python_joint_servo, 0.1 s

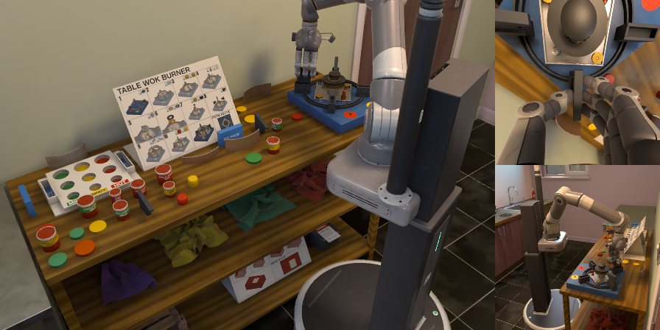R joints 59 40 38 81 -45 82 -162, 576 -330 151, 0 7 -100, -49 87 7, 9, tips 0 -17 175, 30 15 178, 0 15 178, -30 15 178. Torso joints 742. Base. Camera -422 1128 1010, 54 -59 -60, -75 -65 -4
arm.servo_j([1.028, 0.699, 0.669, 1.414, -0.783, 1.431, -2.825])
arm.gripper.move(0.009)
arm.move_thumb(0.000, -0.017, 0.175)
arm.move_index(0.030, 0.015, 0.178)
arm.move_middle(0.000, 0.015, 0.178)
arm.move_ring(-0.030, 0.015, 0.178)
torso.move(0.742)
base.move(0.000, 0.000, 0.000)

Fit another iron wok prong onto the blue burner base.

arm.servo_j([1.025, 0.703, 0.667, 1.406, -0.786, 1.435, -2.828])
arm.gripper.move(0.000)
arm.move_thumb(0.000, -0.005, 0.170)
arm.move_index(0.030, 0.008, 0.175)
arm.move_middle(0.000, 0.009, 0.176)
arm.move_ring(-0.030, 0.008, 0.175)
